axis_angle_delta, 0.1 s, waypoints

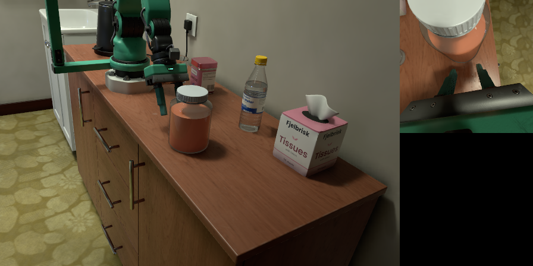R 361 -18 65, 50 -2 -87, 9 -99 8, 46. Camera 1080 -408 446, -73 49 -48, 52 85 9

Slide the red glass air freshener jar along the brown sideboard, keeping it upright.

position: 2.5 0.3 -1.1; rotation: -0.01 -0.99 0.13 4.4
